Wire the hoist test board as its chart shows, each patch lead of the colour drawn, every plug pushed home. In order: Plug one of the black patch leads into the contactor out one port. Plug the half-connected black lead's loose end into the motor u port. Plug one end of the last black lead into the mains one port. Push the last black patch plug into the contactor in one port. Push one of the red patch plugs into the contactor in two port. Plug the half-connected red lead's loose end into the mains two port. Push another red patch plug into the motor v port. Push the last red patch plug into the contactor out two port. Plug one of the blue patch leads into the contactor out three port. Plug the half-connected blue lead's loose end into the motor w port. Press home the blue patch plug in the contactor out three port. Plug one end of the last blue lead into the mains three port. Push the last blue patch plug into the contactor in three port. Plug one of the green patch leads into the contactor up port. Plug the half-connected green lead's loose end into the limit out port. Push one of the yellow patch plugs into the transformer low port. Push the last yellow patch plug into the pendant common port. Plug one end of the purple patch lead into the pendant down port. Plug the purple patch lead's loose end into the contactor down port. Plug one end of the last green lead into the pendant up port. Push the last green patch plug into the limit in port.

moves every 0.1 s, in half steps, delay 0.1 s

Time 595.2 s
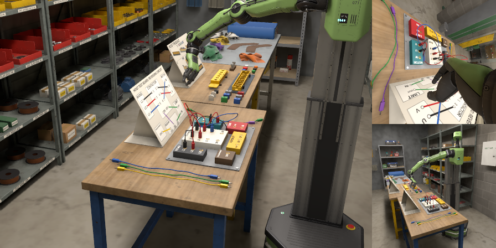C524 R500671778450586498540521411013t515527625i515567626m507543574r490540566e567584776

R484490501
R490494500
R496498499502500501500
hold
hold
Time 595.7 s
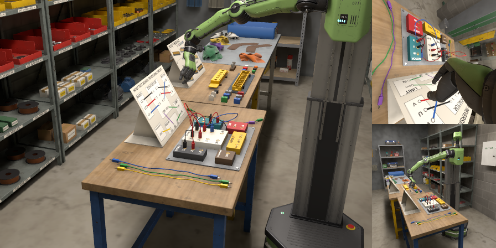C524 R498669778449586500538523410013t515527625i515567626m507543574r490540566e566583775

hold
hold
R496496495497502500500
R490494487497504500500
R484490478496506499500
R481488473494508498500
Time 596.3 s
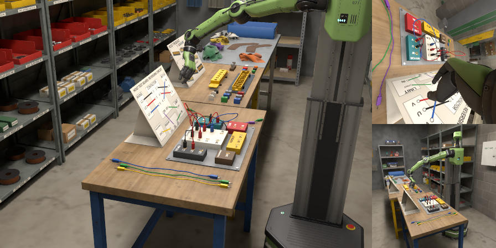C524 R497669777449586500536521409013t515527625i515567626m507543574r490540566e565583774

R479486469491510498500
R474484468491512498500
R474482468491512498500
R476482466491512498500
R477482467491512498500
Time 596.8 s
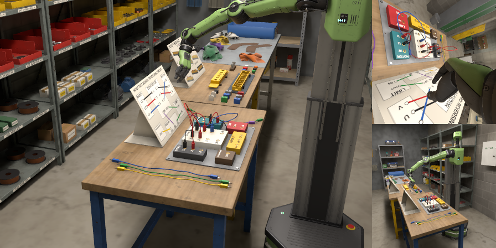C524 R490665769450587498527514405013t515527625i515567626m507543574r490540566e563583771

R477480467491510498500
R477480467491510498500
R477480467491512498500
R478478470490512497500
R478476470488510499500
